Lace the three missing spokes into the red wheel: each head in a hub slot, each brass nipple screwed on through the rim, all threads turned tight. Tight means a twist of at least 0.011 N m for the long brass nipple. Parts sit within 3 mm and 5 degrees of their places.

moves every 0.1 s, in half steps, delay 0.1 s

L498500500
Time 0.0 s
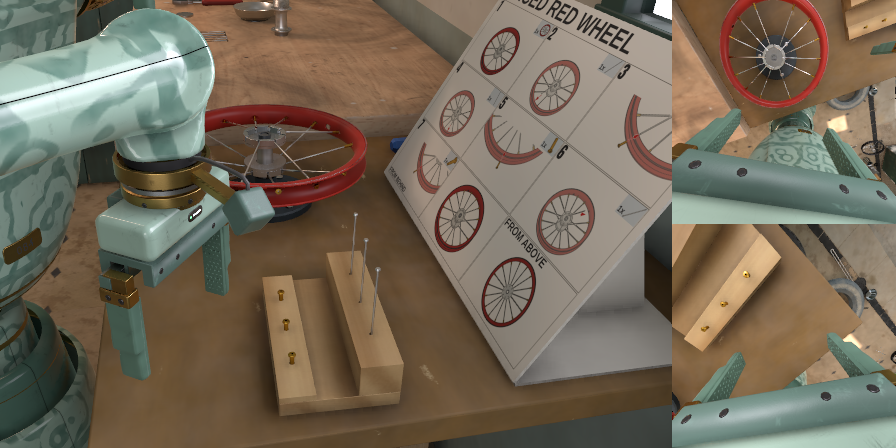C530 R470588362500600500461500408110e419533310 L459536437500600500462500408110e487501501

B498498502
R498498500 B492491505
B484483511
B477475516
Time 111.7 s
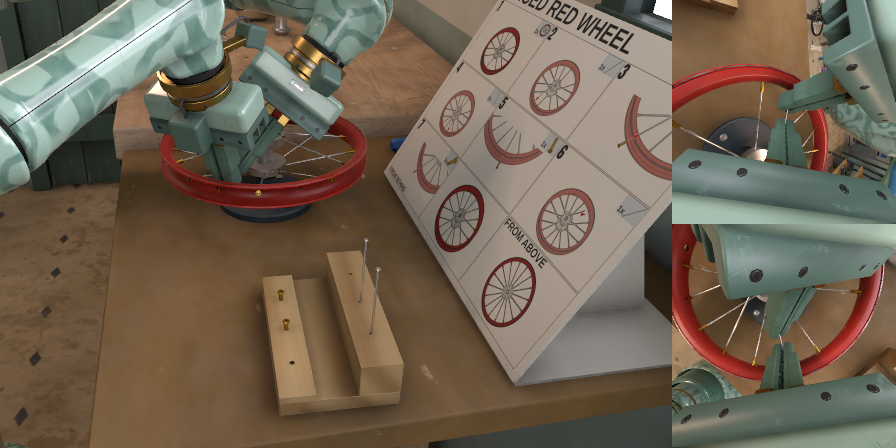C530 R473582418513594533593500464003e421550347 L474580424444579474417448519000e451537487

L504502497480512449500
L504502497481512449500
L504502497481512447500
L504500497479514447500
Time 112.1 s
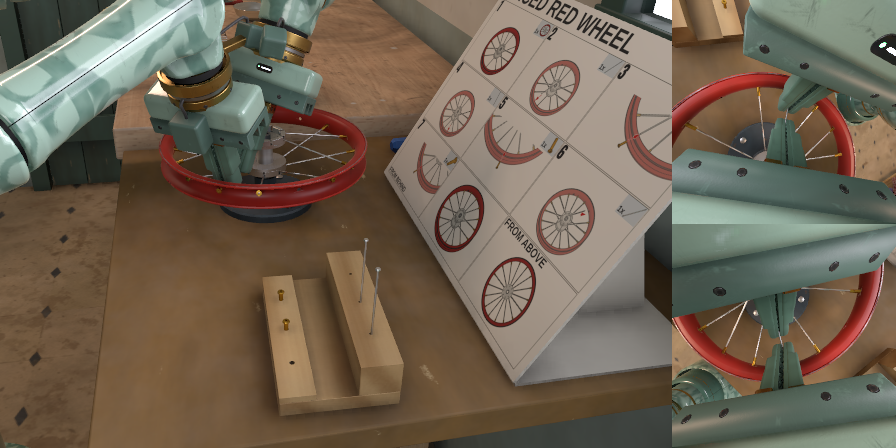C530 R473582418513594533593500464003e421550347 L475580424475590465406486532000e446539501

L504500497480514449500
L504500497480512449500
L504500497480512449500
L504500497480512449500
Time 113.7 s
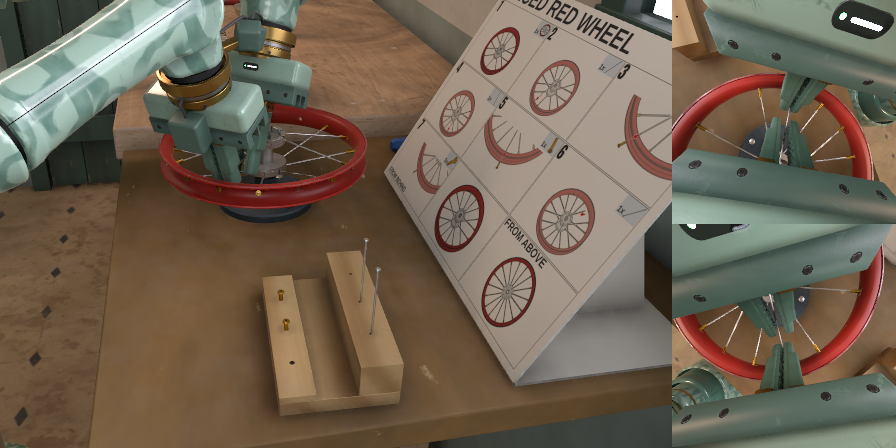C530 R473582418513594533593500464003e421550347 L476581424476590465406487532010e446540501

L490492500532480579490
L496492499519488545500
hold
hold
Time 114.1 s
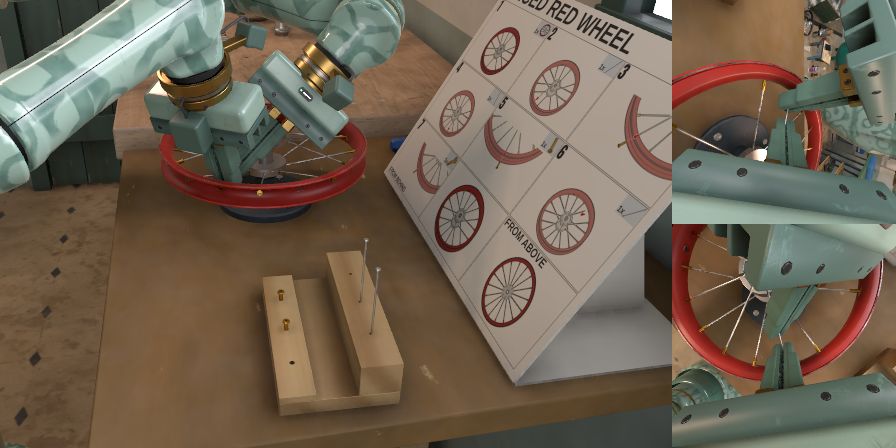C530 R473582418513594533593500464003e421550347 L474580424432570476427433512000e452536480

hold
L500500498495502487500
L502500498490506471500
L502502498485510458500
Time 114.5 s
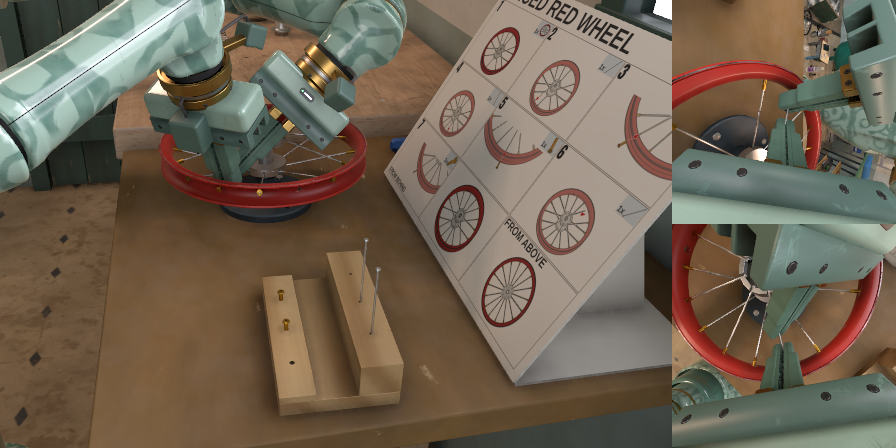C530 R473582418513594533593500464003e421550347 L474579424434571476425435513000e452536481

L504502497482512451500
L504500497480512449500
L504500497480512449500
L504500497480512449500
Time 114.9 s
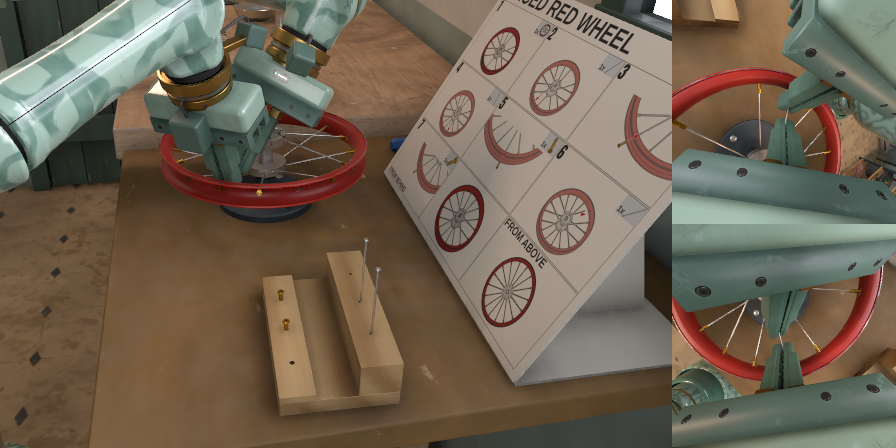C530 R473582418513594533593500464003e421550347 L475580424459586470410466526000e449537494

L504500497481512449500
L504500497481512449500
L503498495480512449500
L503498495480512449500
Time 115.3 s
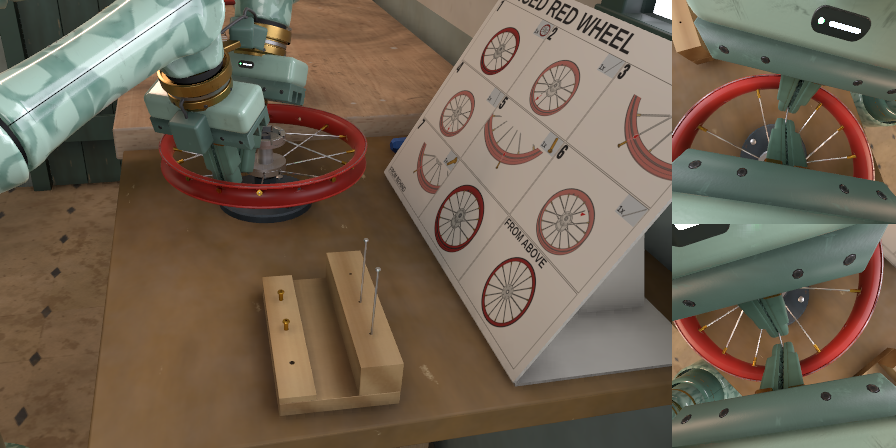C530 R473582418513594533593500464003e421550347 L476580424491591459407507536000e443540507

L503498495480512449500
L503498495480512449500
L503498495480512451500
L501498496483510458500
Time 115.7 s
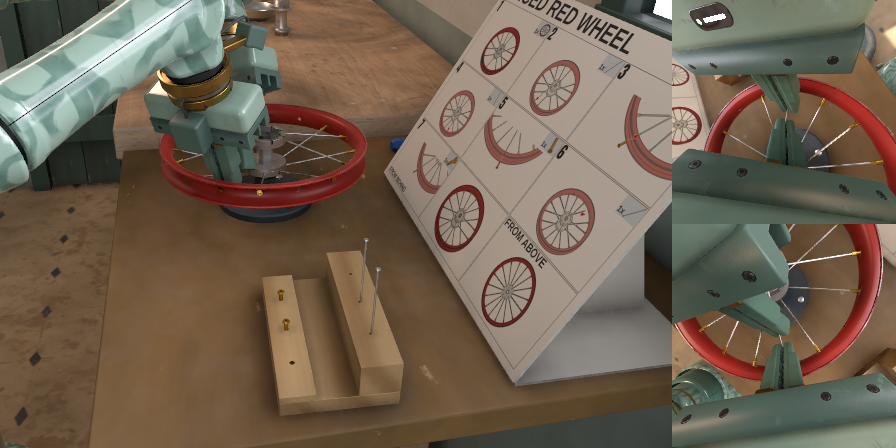C530 R473582418513594533593500464003e421550347 L477580424521581446422548540000e435545519

L501498496487508468510
L499498496493504483500
L500500498497502495500
L500500500
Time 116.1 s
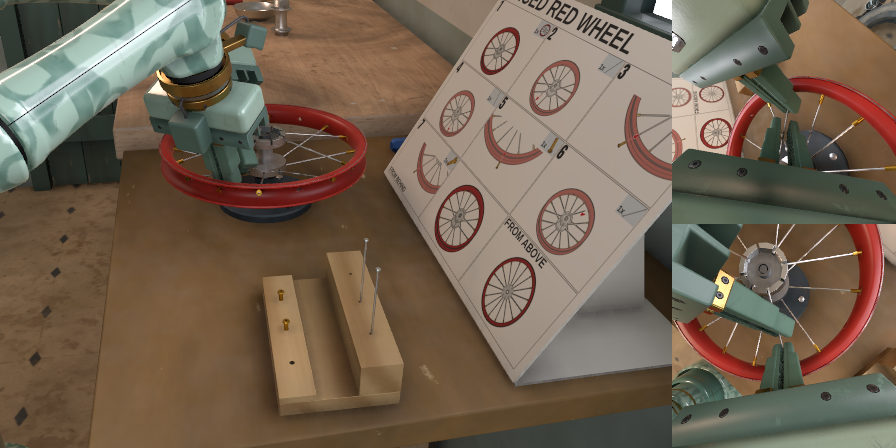C530 R473582418513594533593500464003e421550347 L477579423536568437438569539010e430548524

L500500500503498505500
L498502502515490536500
L497504505528484568500
L493504504537480591500
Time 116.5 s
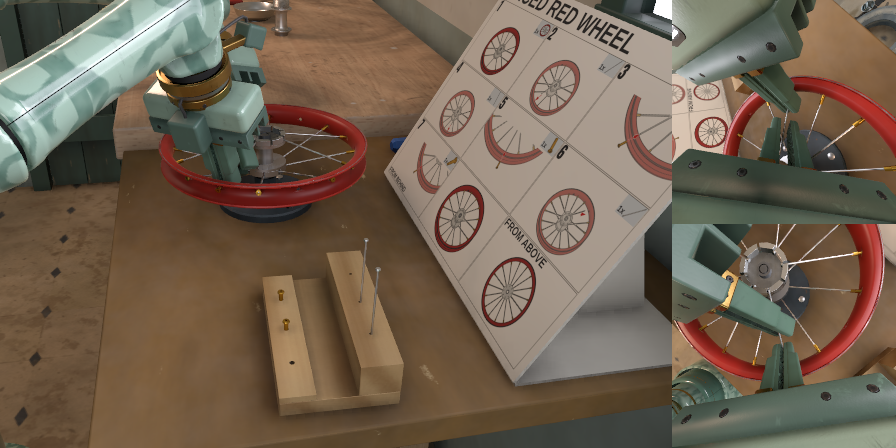C530 R473582418513594532593500464003e421550347 L477580423531574440431560539010e432547522

L488502502541476602500
L486498503544474607500
L486494503542476606500
L488492500538478596500
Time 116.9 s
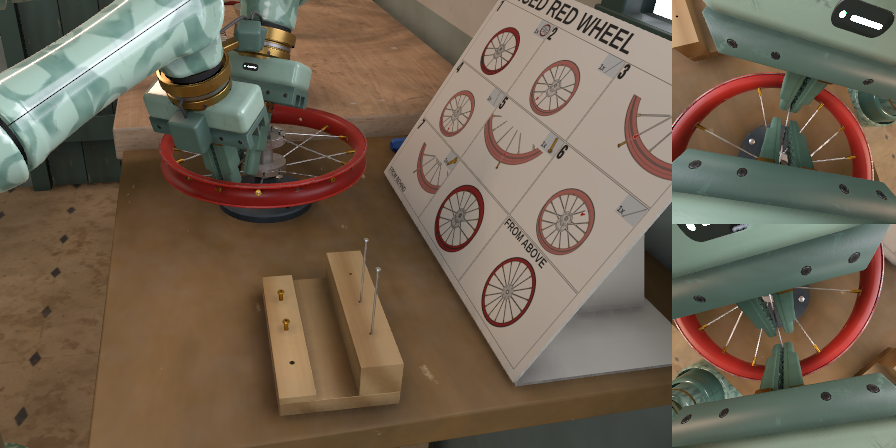C530 R473582418513594533593500464003e421550347 L476581424476590465406488532010e446540501

L492492500532482579490
L495492497519488545500
hold
hold
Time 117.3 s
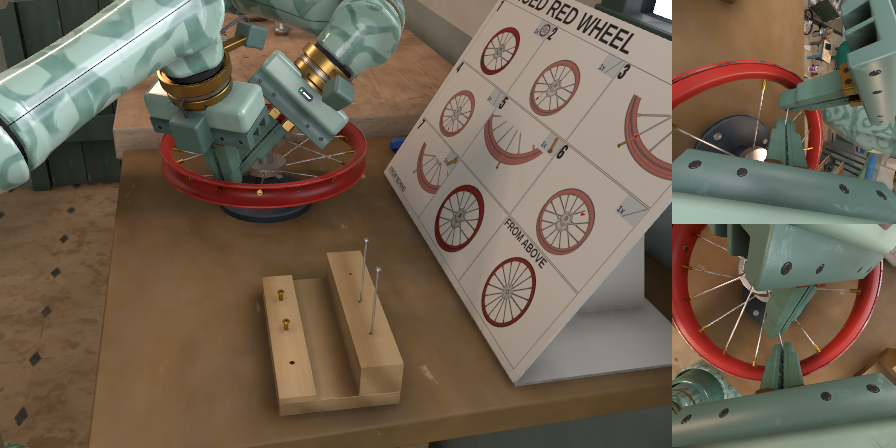C530 R473582418513594532593500464003e421550347 L474580425433570476427433512000e452537480

hold
L500498498495502487500
L502500498489506474500
L502500498484510460500
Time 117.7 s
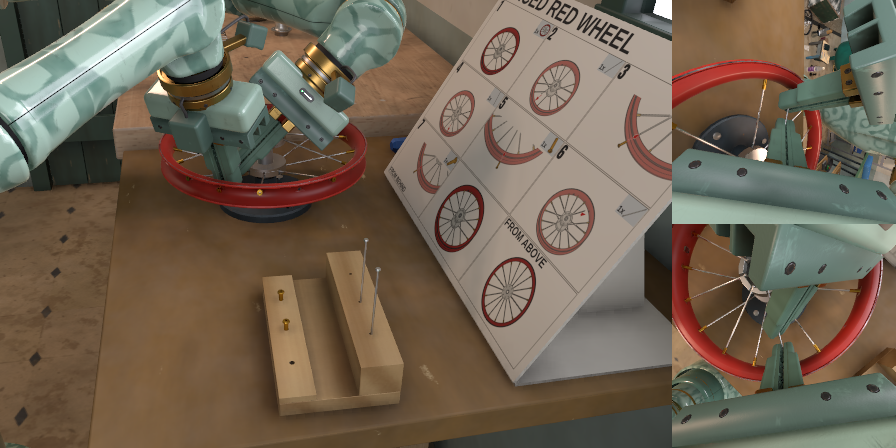C530 R473582418513594533593500464003e421550347 L474580425434571476425435513000e452537481

L504500497482512451500
L503500495479512447500
L503500495480512449500
L503500495480512449500
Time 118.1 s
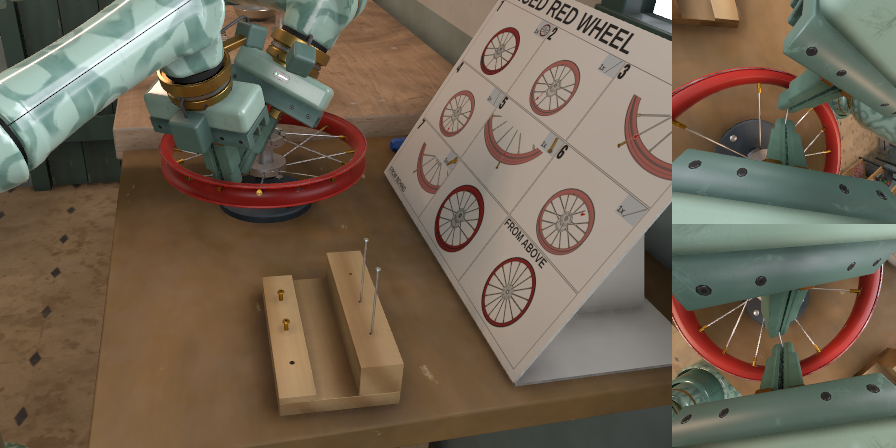C530 R473582418513594533593500464003e421550347 L475580424459586470409467526000e449538494

L503500495480512449500
L503498495480512449500
L503498495480512449500
L503498495480512449500
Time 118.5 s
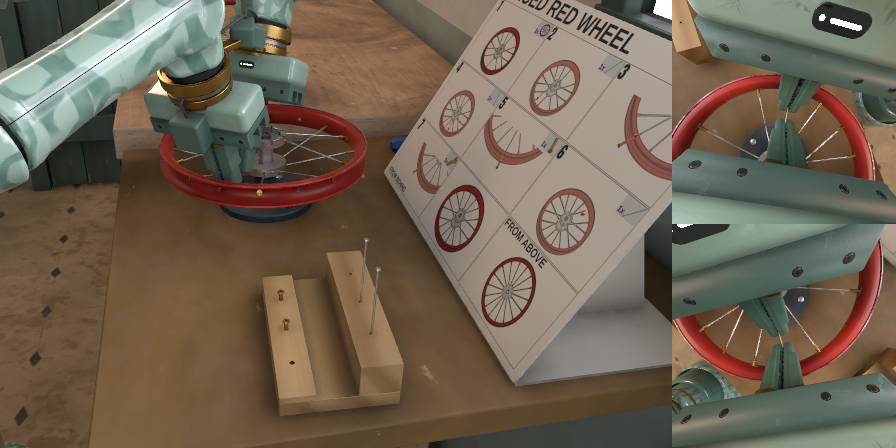C530 R473582418513594533593500464003e421550347 L476580424491591459407507536000e443541507

L503498495480512449500
L503498495480512449500e463514550
L501498496480512451500
L501498496483510456500
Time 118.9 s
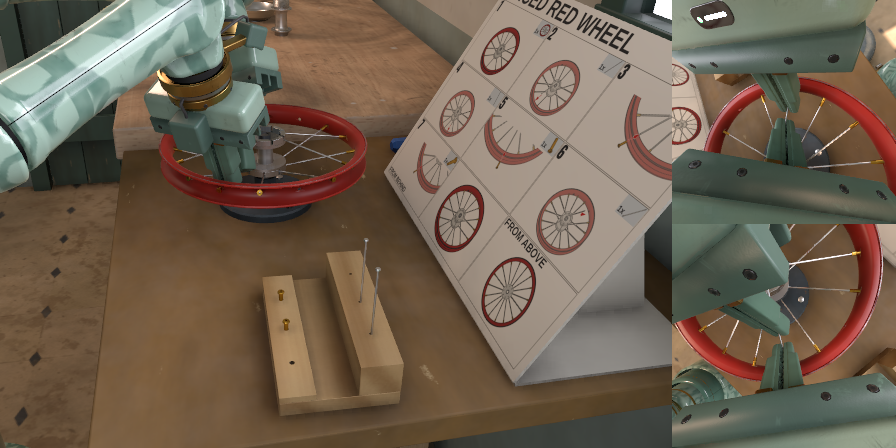C530 R473582418513594533593500464003e421550347 L477580424521581445421547540000e435545519

L501498496487508468510
L499498496493504483500
hold
hold
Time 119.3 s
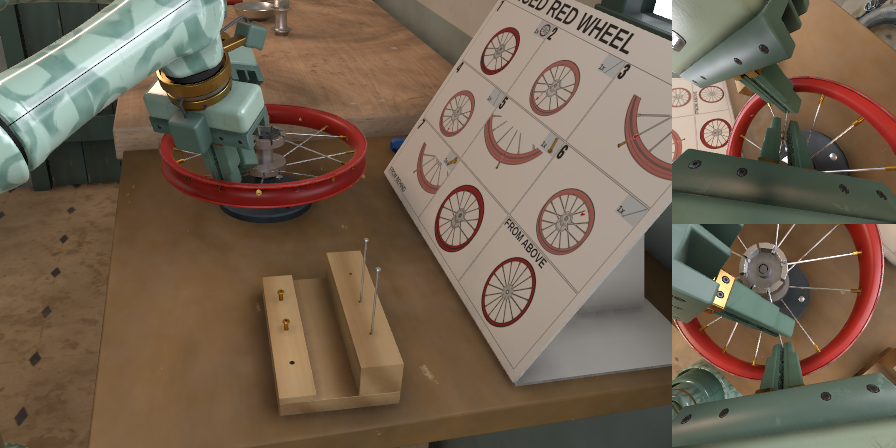C530 R473582418513594533593500464003e421550347 L477579423536568436438569538010e430548525

hold
hold
R499500496500500500510 L498502500511494522500
R500498498500500500507 L496504503520488547500
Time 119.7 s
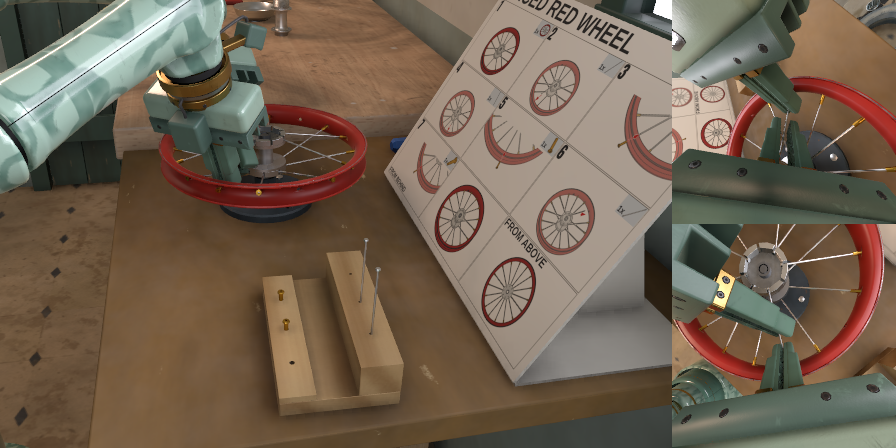C530 R473582418513594533593500464003e421550347 L477580423535569437436567538010e430548525

R500492498 L496502503528484568500
R498482500500500500506 L495502503532484577500
R496466493 L492498502528486568500
R496452480500498498508 L492496502520488551503
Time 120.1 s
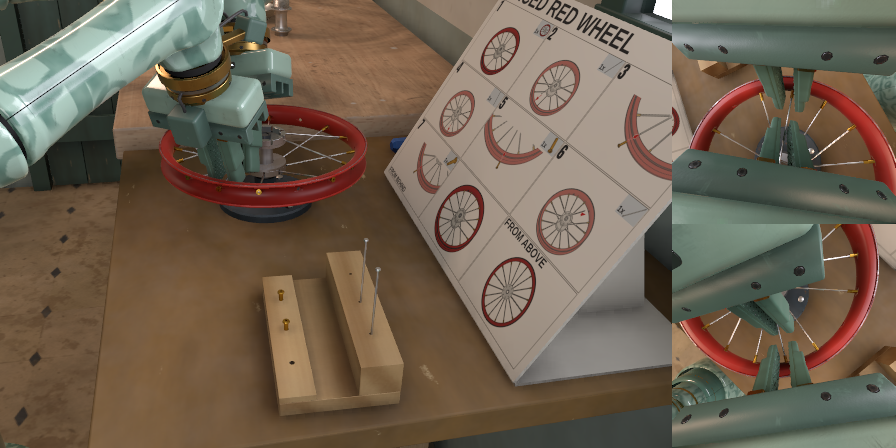C530 R473579417513594533593500464015e421549347 L476580424500589455410520539010e440543513

R492446461499492494500 L494498501512492528500
R490448443498482490500 L496498501506498509496
R491460436499470484500 L496498501502502500500
R494472438497458476500 L496500501500506498500
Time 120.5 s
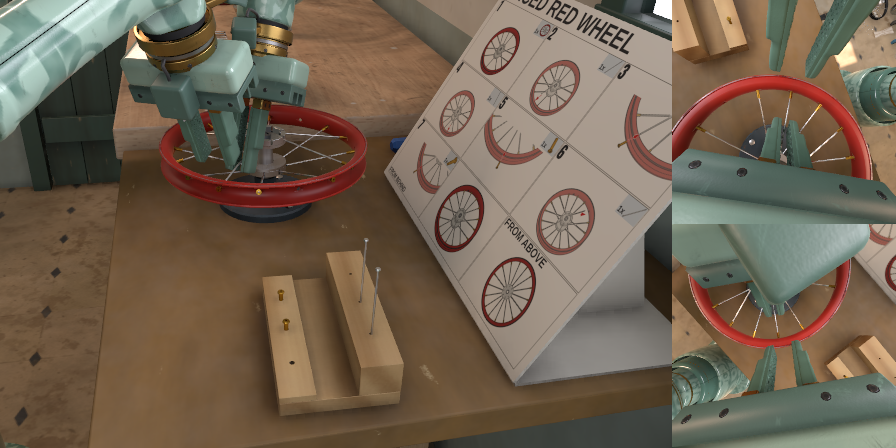C530 R472569408515593533596494473022e421543339 L475580424485591462407500536009e444540505

R497480444494450471500 L495500503500512500500
R498484447493446467500 L493500504500516500500
R498488449491446467500 L489498504500520500500
R500490449491448465500 L485498507500526500500
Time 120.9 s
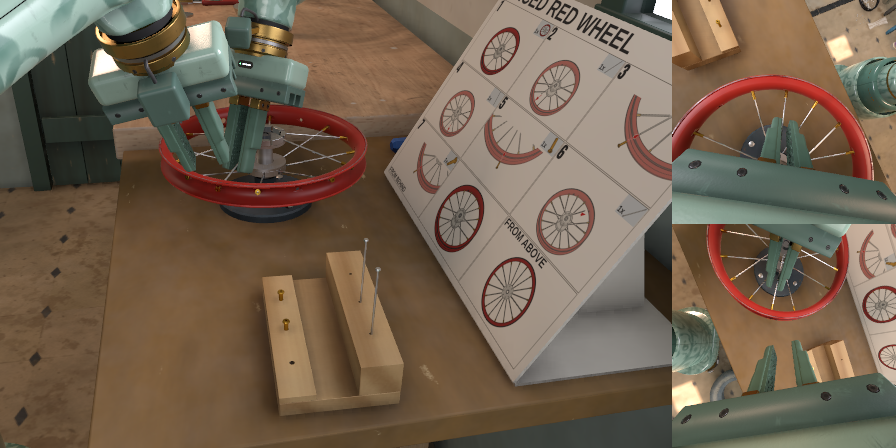C530 R471565395523590537595471510022e417542325 L474580424482591463410500544009e445540505

R500490449489448464500 L484498509500532500500
R500492447487448464500 L482500512500536500500
R500494447487448464500 L480500514500538500500
R500494447485450464500 L481498518500540500500
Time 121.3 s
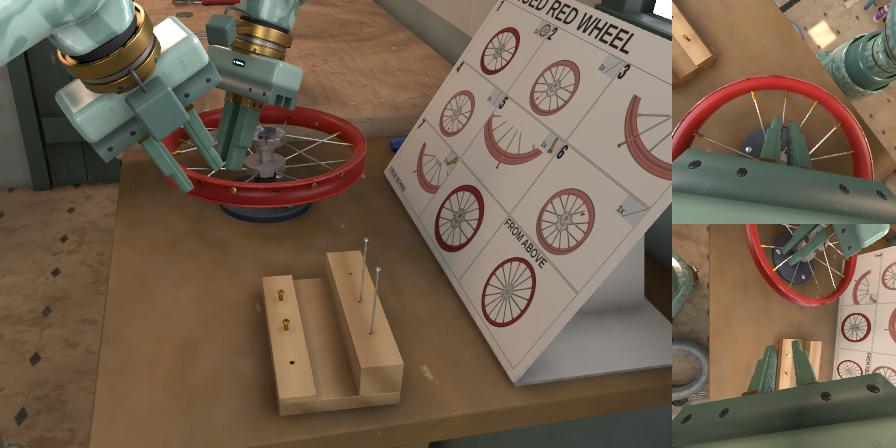C530 R472563384532586540573451547022e411542313 L471580427474591468424501565009e445538504

R500494447483450465500 L483498518500540500500
R500496449482450463500 L485500517500538500500
R500498451482452461500 L489498516500534500500
R501498453480454461500 L491498514500528500500
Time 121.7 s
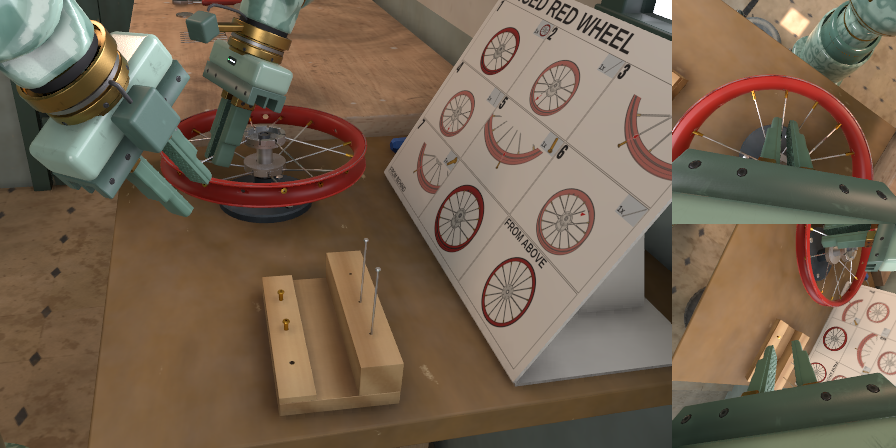C530 R472562373540581543535443575022e403543302 L468580430466591477446501584009e446536503

R499500455478454462500 L492498512502522500500
R500502459478454462500 L496498509500518500500
R500502461476456460500 L497500507500512500500
R503502465473458458500 L497500505500508500500
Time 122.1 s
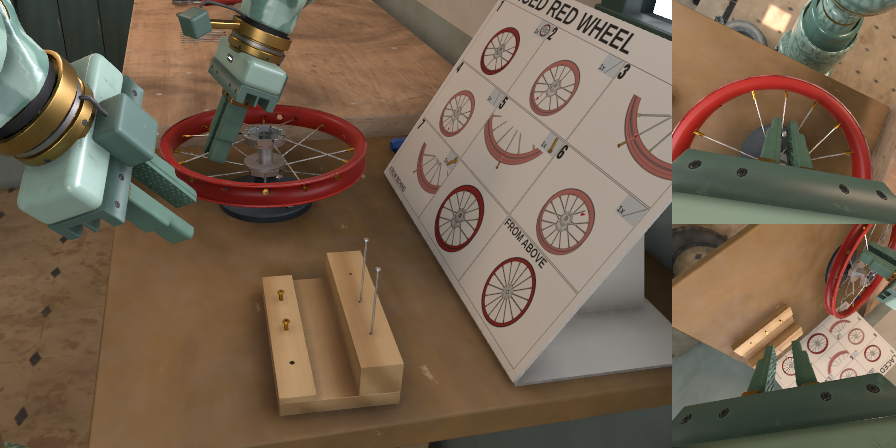C530 R472562363548575546491453588022e395544294 L467580432463591483460501592009e446534502

R500504469474458460500
R501506473474458460500 L498498500500502500500
R502506477474462460500 L498492500
R500508482474466464500 L498484500500500500507
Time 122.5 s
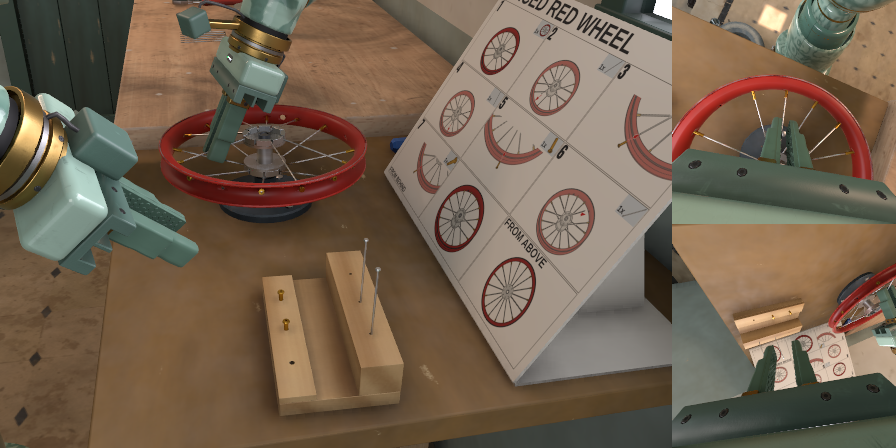C530 R473563357556568548452479585022e388546289 L466580433462591484463501593009e446533502

R500508488480474473500 L500472498498502498500
R500508492488484482500 L501462496495506495508
R499504496494492491500 L506456491485514489500
L511456484476522482500
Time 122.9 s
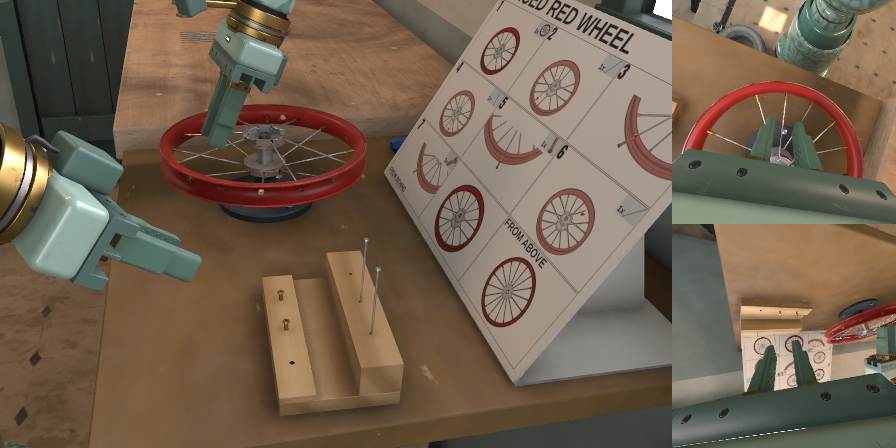C530 R473565354560564549437499577022e383548287 L467574432464592482466505594024e446531502

L519464474471530475500
L527468462467534468500
L534472448467536466500
L539476439468536464503
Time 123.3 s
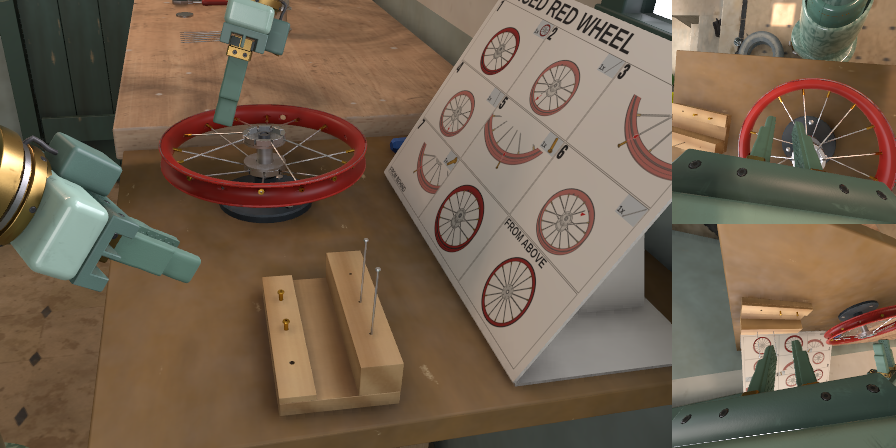C530 R473565354560564549436500577022e383548287 L472566425478592469492530595024e445529503

L543480432472536461500
L548484427473536458500
L554488422473534457500
L555492419475534456500
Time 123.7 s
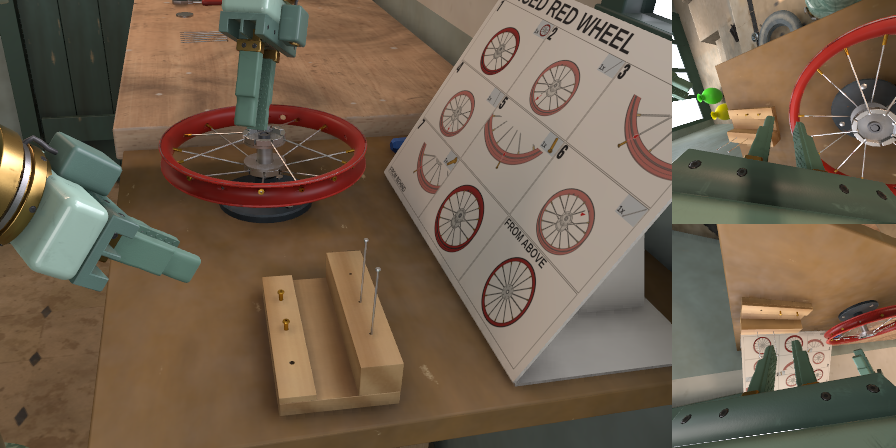C530 R473565354560564549436500577022e383548287 L482562410494589454528546584027e448530497

L555496418478532453500
L555500418482530451500
L554504422483530448500
L550506427485530448500
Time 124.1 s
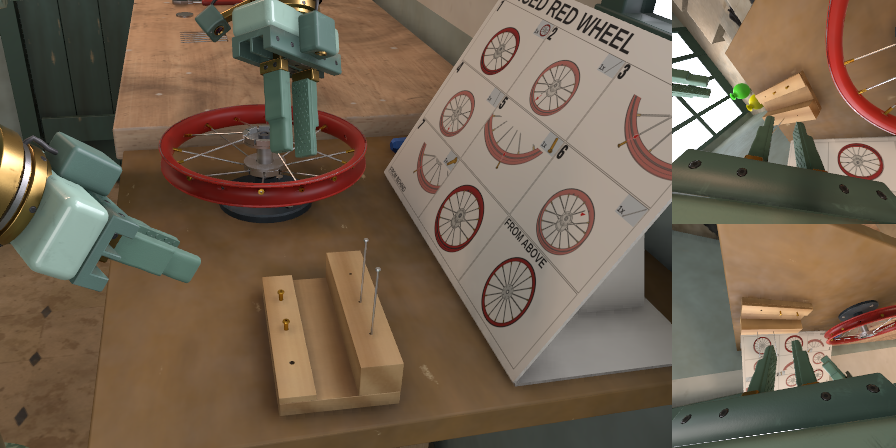C530 R473565354560564549436500577022e383548287 L494561393510580441562541567027e451534487

L546510434487528447500
L541514441489524447500
L533520451490522449500
L527524460493518456500
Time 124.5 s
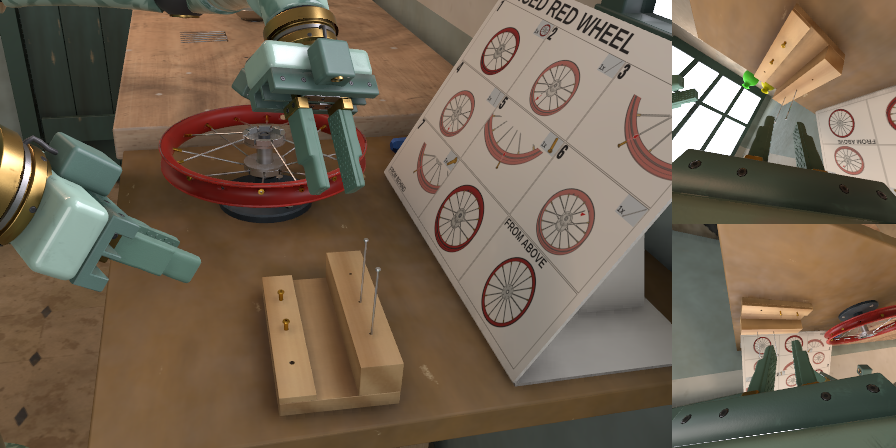C530 R473565354560564549436500577022e383548287 L504564379526568431586517549027e452539478

L519522474496510470500
L511516485496506482500
L503510493498502492500
hold
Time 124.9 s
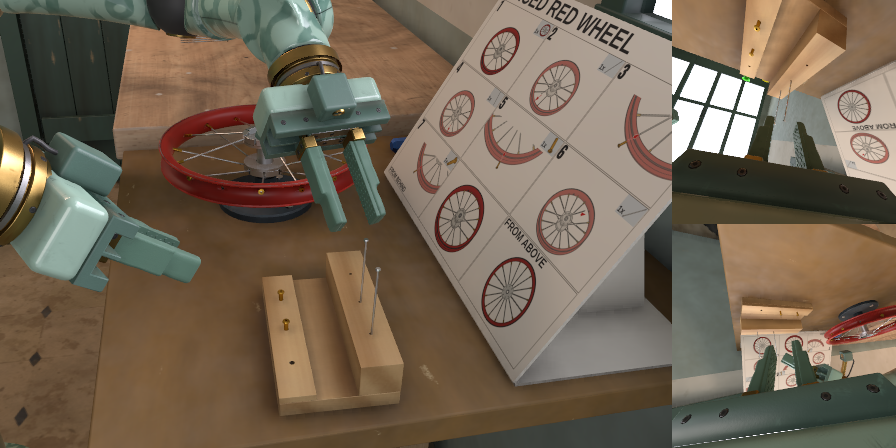C530 R473565354560564549436500577022e383548287 L507568374533560427591500542027e452545476

hold
L498500500500500500500
L500502500500500500496
L502510498
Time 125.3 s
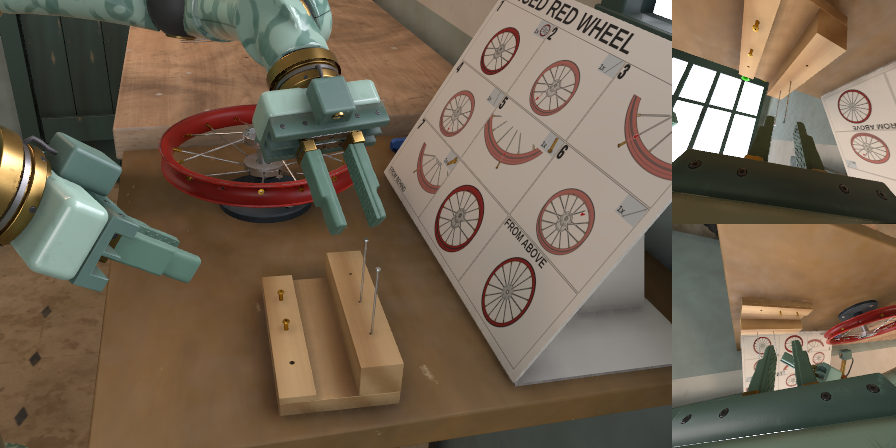C530 R473565354560564549436500577022e383548287 L507568374533560428591500542027e452545475

L503522493500500500494
L504538487
L507548482500500500497
L507546482
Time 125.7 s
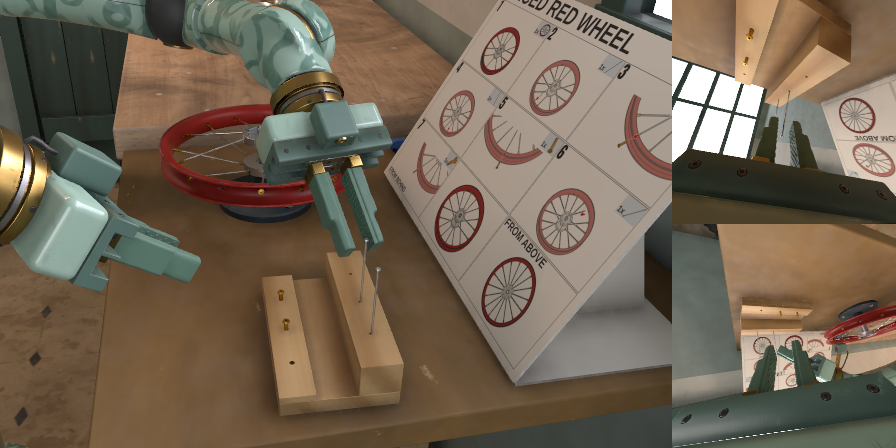C530 R473565354560564549436500577022e383548287 L508575372533560428591500542013e452548473

L505536485
L502522489
L501512496
hold
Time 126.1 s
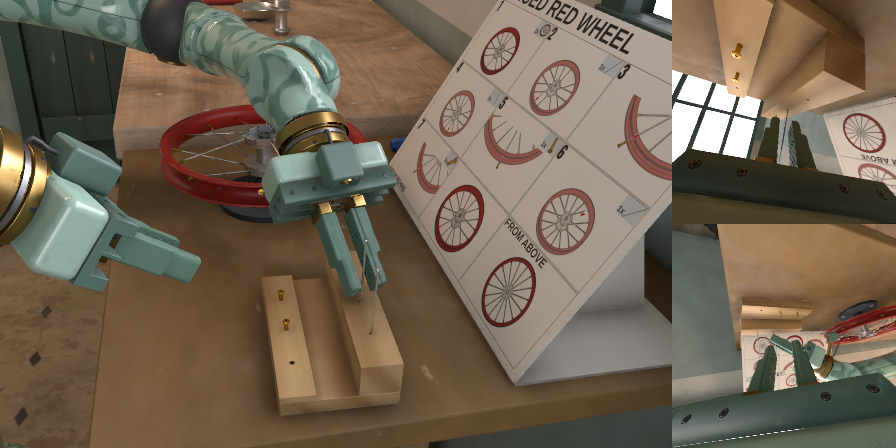C530 R473565354560564549436500577022e383548287 L510582369533560428591500542013e451552469

hold
L500498500500500500486
hold
hold
hold
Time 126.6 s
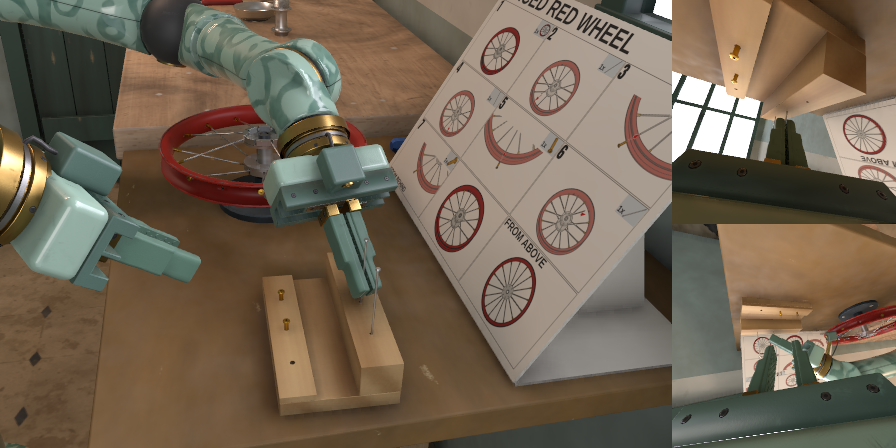C530 R473565354560564549436500577022e383548287 L510582369533560428591500542000e451552469

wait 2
L498496500
L498484500
L500468500
L500450500
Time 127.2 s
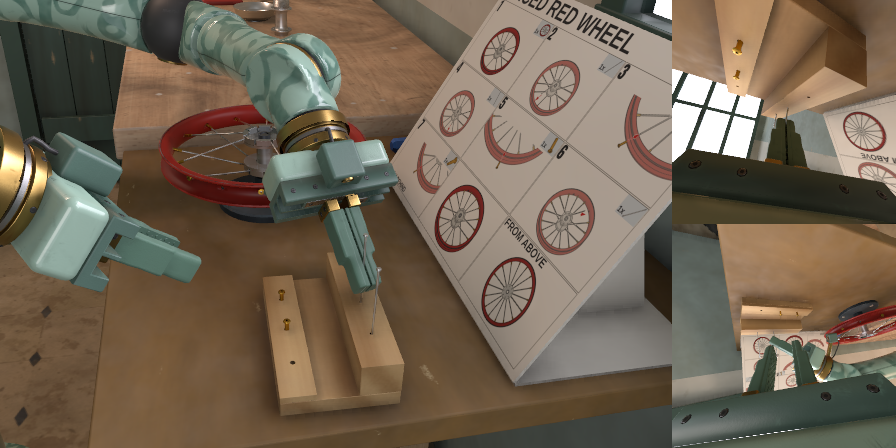C530 R473565354559564549436500577022e383548287 L510580369533560428591500542000e451552469

L500438500
L498444500
L498458500
L500478500
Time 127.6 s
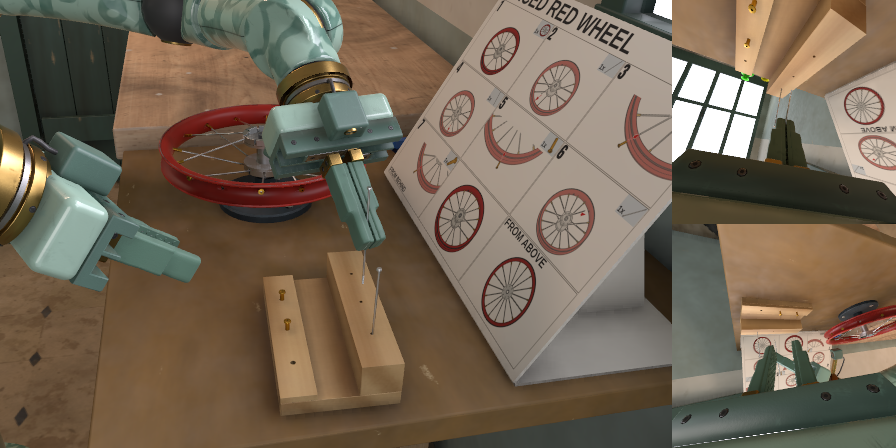C530 R473565354560564549436500577022e383548287 L510569369533560428591500542000e452546469

hold
hold
L496494503499496506500
L495486505497490515500
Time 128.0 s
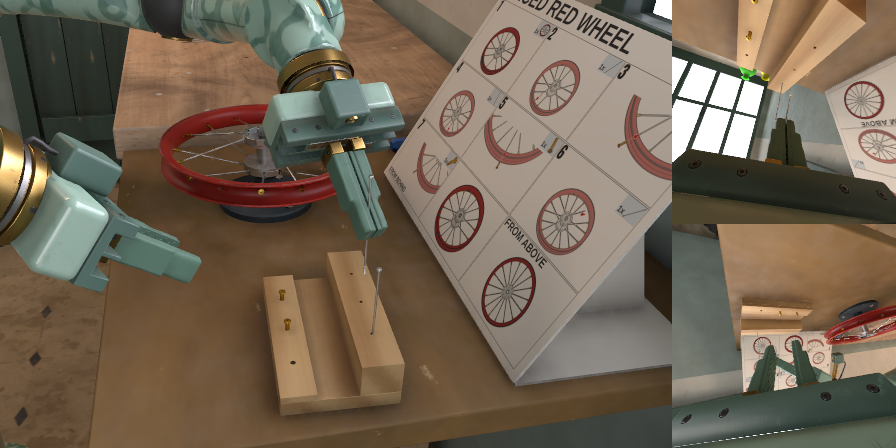C530 R473565354559564549436500577022e383548287 L510567369533561428591501542000e452544469

L492480512495482527500
L487476519496476540500
L484476524495470546500
L482480530496468550500
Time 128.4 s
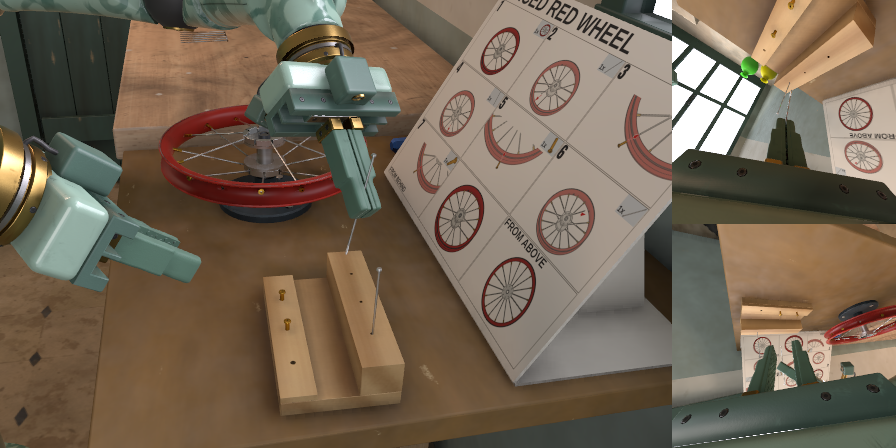C530 R473565354560564549436500577022e383548287 L508563372529565430581523554000e452541469

L477482537496466552500
L473484540498464549500
L472488544500462549500
L471490549500462549500
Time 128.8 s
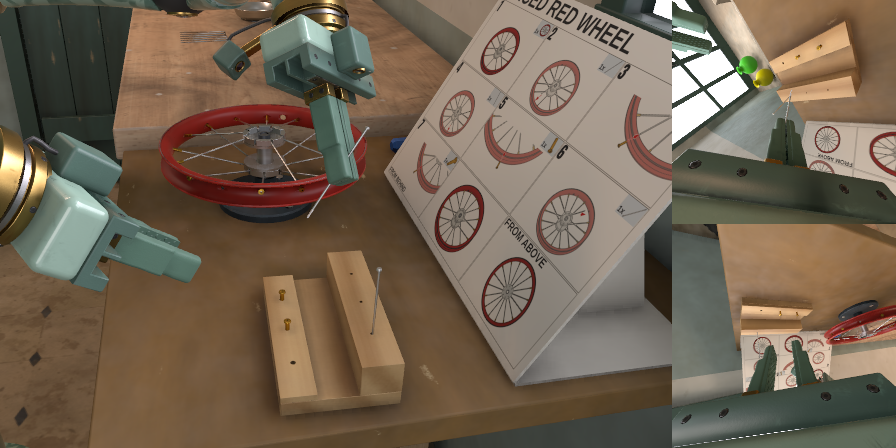C530 R473565354559564549436500577022e383548287 L503559380521573434550550571000e453537473

L468494553502462549500
L464496556504460548500
L464498556505460546500
R500500502 L465502558505458546500
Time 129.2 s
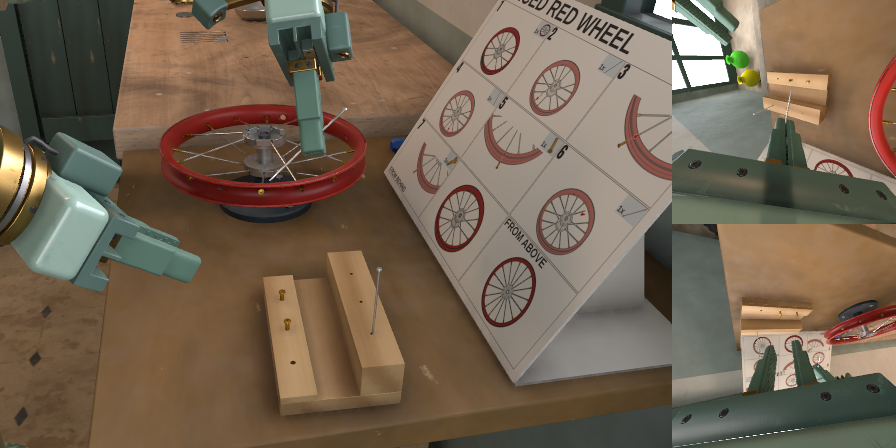C530 R473565354559564549436500577022e383548287 L496558391512579440507560580000e452535481

R507506507 L465504558507458545500
R515512513 L465506558509458543500
R531524524 L465510558511456543500e489492539
R544536534 L464512556511456543500e488494541
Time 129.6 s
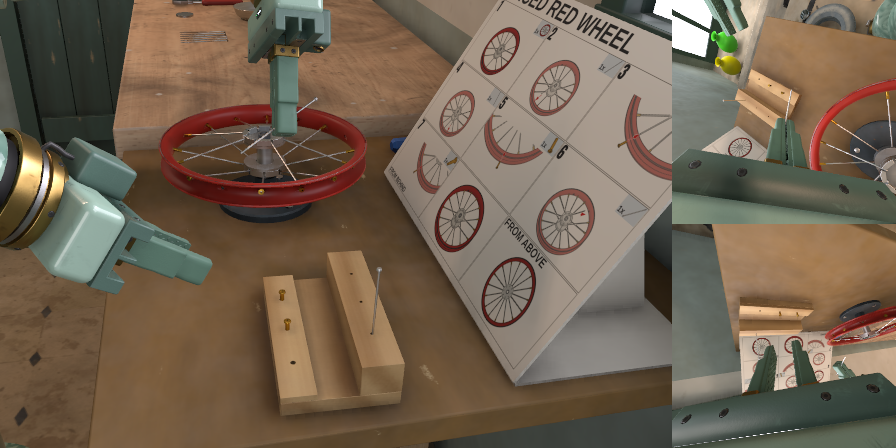C530 R476567356559564549436500577022e385549288 L489559403503584446462551577000e450535490

R551544541 L468514553512456540500
R555548542 L470518551514454540500
R546546536 L471520549516454538500
R534544528498502500500 L470526545516454538500
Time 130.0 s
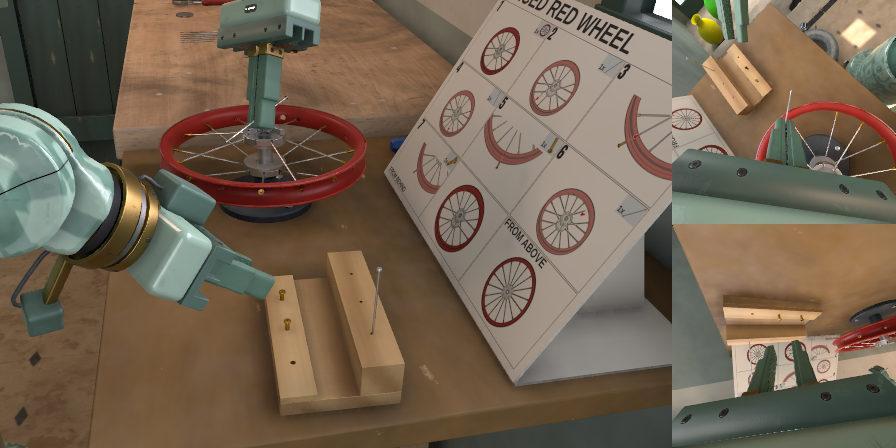C530 R487577365559564549436500577022e395553296 L482563414494588453426528561000e448534498

R522538518 L473532540515460534500
R512532510 L479538537513466526500
R505524505 L483536526509478516500
R503514504 L487530517506488509500
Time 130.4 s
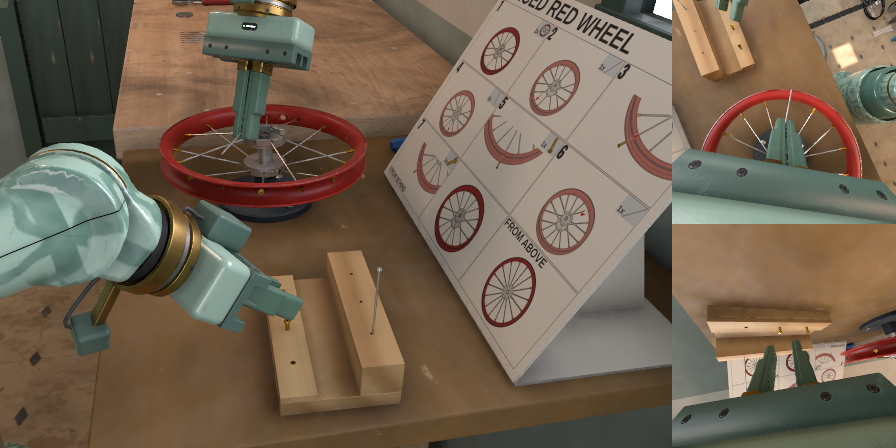C530 R492585368559565548437500578022e399557302 L477571423487590459408504539000e445537504

R500506502 L493516507503494504500
L496504503500498502500
hold
L500498500
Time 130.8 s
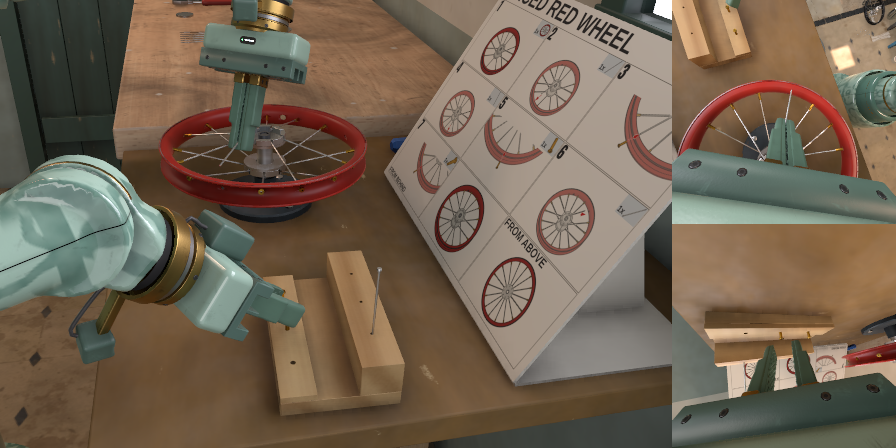C530 R492587368559564548437500578022e399559302 L476574424485590460406500535000e444539505

R500498500500500500496 L500500500
R500502502 L500504502
R503506504500500500496 L500508502
R505510503 L500512502500498500500
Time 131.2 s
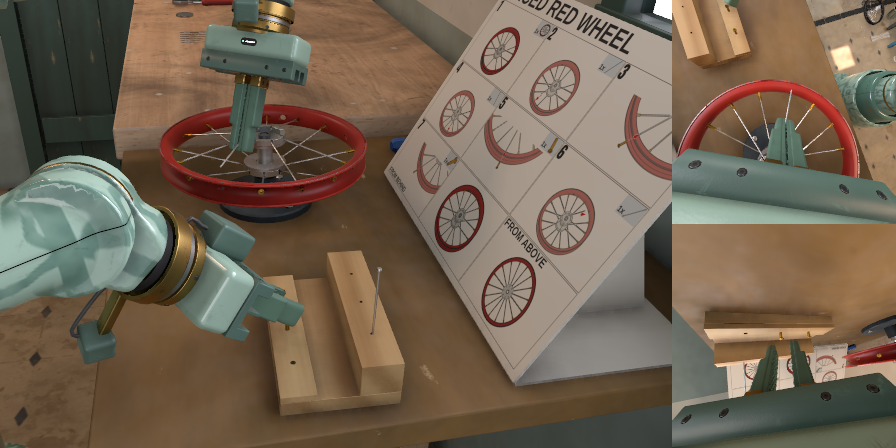C530 R492587369559564548437500578014e399559303 L476574424485590460406500535000e444539505

R505512503 L501516504
R503510504 L501516504500498500500
R500506502 L500514502
L500510502
